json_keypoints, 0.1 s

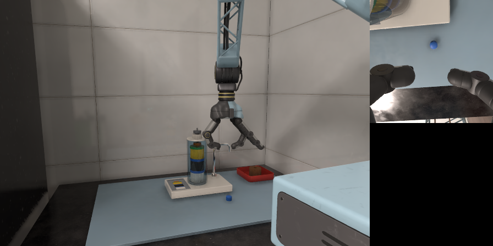R 731 -38 201, 0 0 -100, -24 -97 0, 40, tips 0 -33 157, 30 125 157, 0 31 160, -30 122 160. Camera -33 414 415, 93 -35 -13, -36 -93 -1
{"arm": {"points": [731.3, -38.4, 321.4, 738.2, -8.7, 201.5, 723.8, -67.0, 201.2], "thumb": [0.0, -32.6, 157.3], "index": [30.3, 125.1, 156.7], "middle": [0.0, 30.8, 159.6], "ring": [-30.3, 121.7, 159.7]}}

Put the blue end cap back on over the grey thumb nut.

{"arm": {"points": [716.5, -45.7, 264.2, 719.7, -15.3, 144.4, 712.5, -74.9, 144.1], "thumb": [0.0, -32.5, 157.4], "index": [30.3, 125.0, 156.8], "middle": [0.0, 31.4, 159.5], "ring": [-30.3, 126.0, 155.5]}}
